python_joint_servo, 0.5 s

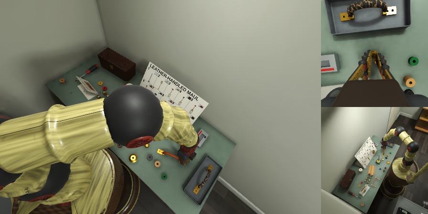R joints 61 9 66 77 -31 24 91, 237 -485 30, -13 -20 -97, -83 55 0, 18. Torso joints 238. Base. Camera 54 -276 886, 50 0 -87, 20 -97 12
arm.servo_j([1.057, 0.155, 1.152, 1.351, -0.539, 0.425, 1.589])
arm.gripper.move(0.018)
torso.move(0.238)
base.move(0.000, 0.000, 0.000)

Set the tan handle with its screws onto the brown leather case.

arm.servo_j([1.114, 0.059, 1.038, 1.523, -0.241, 0.395, 1.178])
